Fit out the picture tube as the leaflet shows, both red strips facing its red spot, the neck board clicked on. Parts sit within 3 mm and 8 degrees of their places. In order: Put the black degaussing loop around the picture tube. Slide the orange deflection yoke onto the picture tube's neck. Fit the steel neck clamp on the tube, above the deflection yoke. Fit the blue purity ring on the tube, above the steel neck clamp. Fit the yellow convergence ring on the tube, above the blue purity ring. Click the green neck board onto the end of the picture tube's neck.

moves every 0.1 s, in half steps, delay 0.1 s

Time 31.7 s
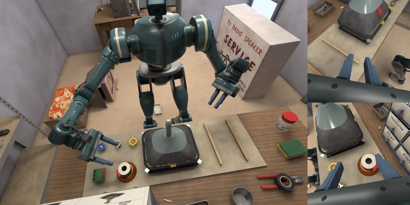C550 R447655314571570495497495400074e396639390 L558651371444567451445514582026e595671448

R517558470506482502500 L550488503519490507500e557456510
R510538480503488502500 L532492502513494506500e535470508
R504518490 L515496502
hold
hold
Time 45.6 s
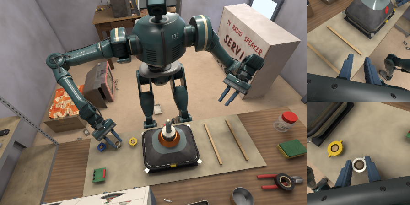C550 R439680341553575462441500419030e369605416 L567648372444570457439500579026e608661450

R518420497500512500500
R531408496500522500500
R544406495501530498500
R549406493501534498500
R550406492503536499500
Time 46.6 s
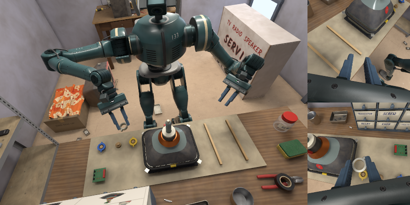C550 R460631337527575440409499459030e378590401 L567648372444570457439500579026e608661450

R552436493501538498500
R551448494500538500500
R551458494500536500500
R550466492500536500500
R551474494500538500500
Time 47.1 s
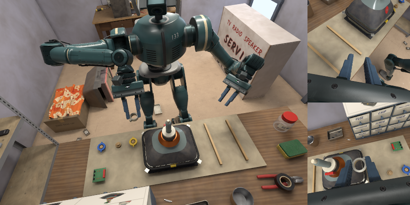C550 R472617335507575434401500489030e394576389 L567648372444570457439500579026e608661450

R551482494500538500500
R551488494500536500500
R549494493501536498500
R549498493501536498500
R551502494502536501500
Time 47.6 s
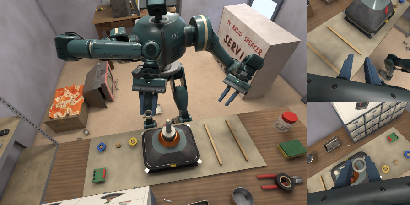C550 R485612334484575436403500524030e419567379 L567648372444570457439500579026e608661450

R551504494502536501500e597490488
R548506495500534500500e590496493
R543504496500530500500e582494502
R533504497500524500500e562492506
R521502497498516499500e542490508
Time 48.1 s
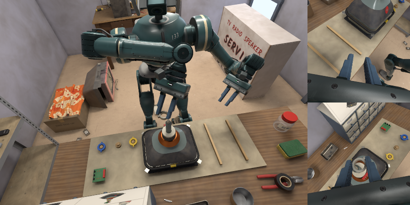C550 R499613332463576446417500556030e447564377 L567648372444570457439500579026e608661450

R510502499
hold
hold
hold
hold
R498514496
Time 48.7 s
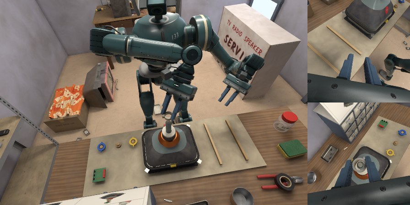C550 R501614332461575447420500560030e450563378 L567648372444570457439500579026e608661450

R496528491500496500500
R498534492
R499532497
R500530500
R498534499
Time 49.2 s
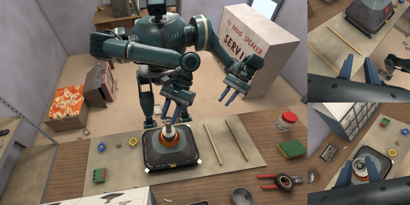C550 R501620331462575446419500558030e449566376 L567648372444570457439500579026e608661450

R498546499502500501500
R500556500
R500552500
R498540499
R498526499
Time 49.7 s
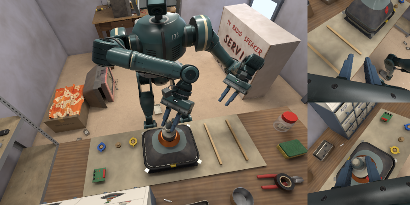C550 R501633331462576447419500558030e450572373 L567648372444570457439500579026e608661450

R498518499500500500517
hold
R500504500
hold
hold
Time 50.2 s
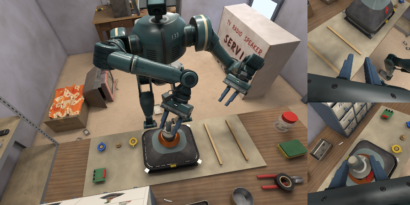C550 R501636330462576447419500558047e450573372 L567648372444570457439500579026e608661450

hold
R506488509
R514476519
R517462532
R514458542500500500510
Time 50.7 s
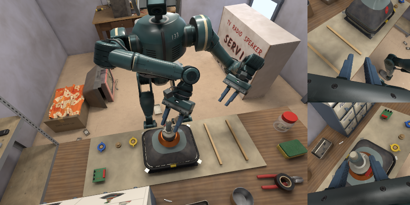C550 R503633333462576447419500558047e451572373 L567648372444570457439500579026e608661450

R494470551
R470490554
R443510556501502498500
R427522555e437488505
R417530552503502499500
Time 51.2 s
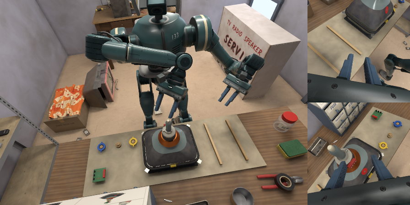C550 R495630347463576447419501558057e445567375 L567648372444570457439500579026e608661450

R411536543
R408542529503502499500
R408546515503504499500
R408550503
R408552491503502499500e417528516
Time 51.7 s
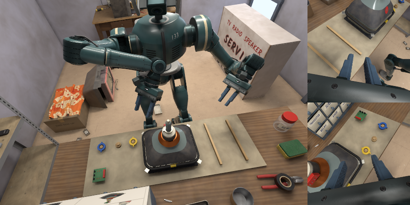C550 R471640356462577449420500560057e424569377 L567648372444570457439500579026e608661450

R410554481e416530520
R413554473503502499500e421536523
R415554470e422544526
R415554465501502498500e419560531
R414554467501502498500e417572537
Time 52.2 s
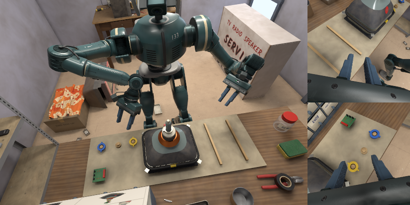C550 R447655349463579451420500560057e401578382 L567648372444570457439500579026e608661450

R413554469e419580546
R416554468501502498500e430570550
R416552468
R422548469e460542544
R429544474503500499500e469532537
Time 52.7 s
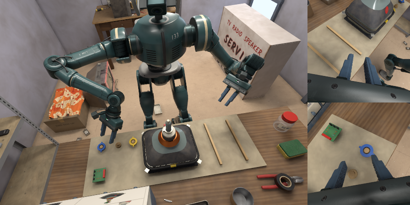C550 R423670340463580453421500562057e380598396 L567648372444570457439500579026e608661450

R448532481e482520524
R468520487
R485508493
R496502500
hold
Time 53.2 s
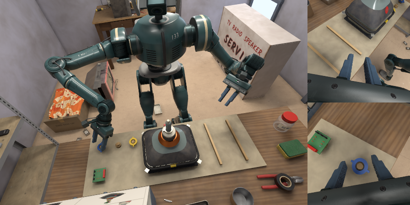C550 R415676337464581454421500562057e377601401 L567648372444570457439500579026e608661450

hold
R503510499500498500500
R503520499500494500500
R503526499
R500524500
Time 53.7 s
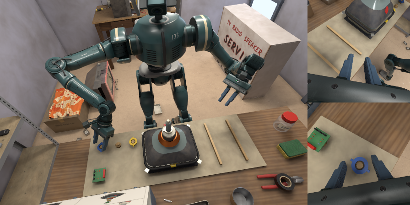C550 R415679337465581453420500559057e377602400 L567648372444570457439500579026e608661450

R500516500
hold
hold
hold
R500500500500500500478
hold
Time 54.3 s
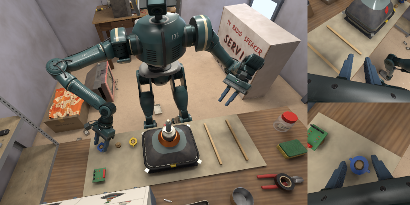C550 R415681337465581453420500559057e378603399 L567648372444570457439500579026e608661450

hold
hold
hold
hold
R500490500
R500476500
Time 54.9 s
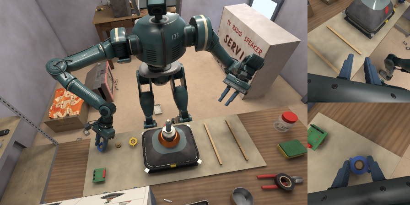C550 R415681337465581453420500559040e378603399 L567648372444570457439500579026e608661450

R507452500500496500500
R517428499500490500500
R535414496500482500500e495474511
R551412494500474500500e500468504
R563410495500470500500e504470498
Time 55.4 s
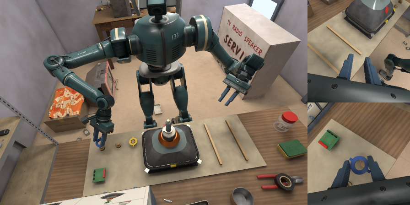C550 R419666336469581450415500553040e376599403 L567648372444570457439500579026e608661450

R565410494500468500500e506472494
R565412494501466498500e509468494
R565412494499466497500e512468493
R565412494498468499500e513464491
R567412495500466500500
